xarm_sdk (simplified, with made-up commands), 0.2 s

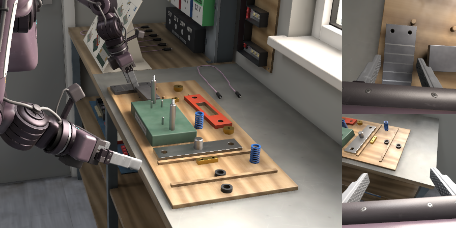R 255 -395 184, 84 22 -49, 32 -94 12, 110. L 463 348 39, 37 3 -93, 8 -100 0, 63. Base. Camera 60 -1318 698, 28 87 -41, 95 -30 3
right.set_servo_cartesian([255.1, -395.2, 184.4, 166.6, -59.4, 30.3])
right.set_gripper_position(850)
left.set_servo_cartesian([463.5, 347.8, 38.8, -180.0, -21.5, 4.3])
left.set_gripper_position(488)
base.move(0.0, 0.0, 0.0)

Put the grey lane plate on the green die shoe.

right.set_servo_cartesian([255.2, -395.3, 184.3, 166.6, -59.5, 30.3])
left.set_servo_cartesian([463.6, 347.9, 30.1, -180.0, -21.4, 4.3])
base.move(0.1, -0.1, 0.0)
